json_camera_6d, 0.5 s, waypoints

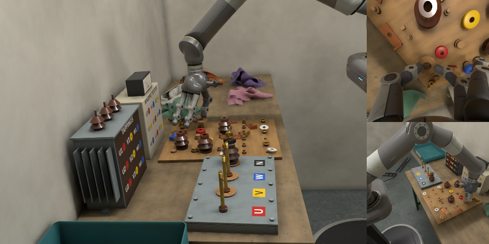R 63 -28 1485, 10 93 35, -66 33 -67, 27, tips 0 -25 176, 30 111 168, 0 26 177, -30 112 168. Camera 573, -10 -93 -35
{"arm": {"position": [0.063, -0.028, 1.485], "rotation": [0.741, 0.164, -0.651, -0.663, 0.327, -0.673], "gripper": 0.027, "thumb": [0.000, -0.025, 0.176], "index": [0.030, 0.111, 0.168], "middle": [0.000, 0.026, 0.177], "ring": [-0.030, 0.112, 0.168]}}

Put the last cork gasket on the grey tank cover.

{"arm": {"position": [0.056, -0.089, 1.387], "rotation": [0.659, 0.201, -0.725, -0.744, 0.310, -0.592], "gripper": 0.012, "thumb": [0.000, -0.017, 0.173], "index": [0.030, 0.106, 0.171], "middle": [0.000, 0.016, 0.174], "ring": [-0.030, 0.102, 0.174]}}
